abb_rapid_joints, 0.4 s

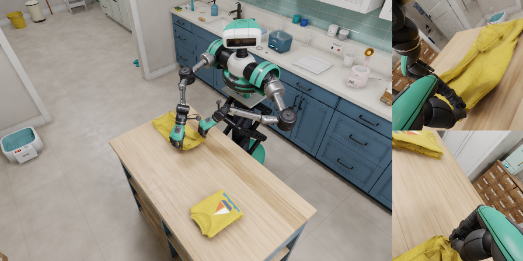R joints 87 0 -84 55 62 -56 28, 624 125 72, 0 0 -100, 85 53 0, 0, tips 14 41 123, 22 48 125, 3 48 126, -13 47 121, -28 49 109. L joints 63 66 -67 129 51 -56 37, 455 131 75, 9 -6 -99, -86 50 -10, 0, tips 17 -39 125, 22 -52 126, 9 -52 125, -12 -47 122, -28 -49 109. Torso joints 260. Base. Camera 1151 1036 1200, -42 -59 -69, -79 61 -5
T_ROB_R: MoveAbsJ [86.7,0.2,-83.6,55.4,62.3,-56.3,27.6], vmax, fine, tool0;
T_ROB_R: g_MoveTo 0.0;
T_ROB_R: Set_thumb [13.9,40.8,122.8];
T_ROB_R: Set_index [21.7,47.6,124.8];
T_ROB_R: Set_middle [3.3,47.8,125.7];
T_ROB_R: Set_ring [-12.5,47.3,121.2];
T_ROB_R: Set_little [-27.6,48.7,108.8];
T_ROB_L: MoveAbsJ [63.2,66.1,-66.7,129.4,51.4,-56.1,37.4], vmax, fine, tool0;
T_ROB_L: g_MoveTo 0.0;
T_ROB_L: Set_thumb [16.5,-38.9,125.2];
T_ROB_L: Set_index [21.8,-52.3,126.3];
T_ROB_L: Set_middle [8.7,-52.3,125.3];
T_ROB_L: Set_ring [-12.3,-47.3,121.8];
T_ROB_L: Set_little [-27.6,-49.2,108.8];
Set_torso [259.9];
Set_base [0.0,0.0,0.0];

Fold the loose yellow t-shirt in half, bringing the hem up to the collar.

T_ROB_R: MoveAbsJ [87.0,0.7,-83.3,56.0,62.5,-56.8,27.5], vmax, fine, tool0;
T_ROB_R: g_MoveTo 0.2;
T_ROB_R: Set_thumb [21.8,83.1,94.9];
T_ROB_R: Set_index [17.1,21.9,109.8];
T_ROB_R: Set_middle [5.9,32.7,117.0];
T_ROB_R: Set_ring [-12.5,47.6,121.6];
T_ROB_R: Set_little [-27.6,48.6,108.8];
T_ROB_L: MoveAbsJ [63.6,65.8,-66.4,129.5,51.7,-56.8,37.6], vmax, fine, tool0;
T_ROB_L: g_MoveTo 0.5;
T_ROB_L: Set_thumb [22.7,-87.8,92.8];
T_ROB_L: Set_index [17.8,-21.8,109.1];
T_ROB_L: Set_middle [4.6,-38.0,117.8];
T_ROB_L: Set_ring [-12.3,-48.1,121.8];
T_ROB_L: Set_little [-27.5,-49.0,108.7];
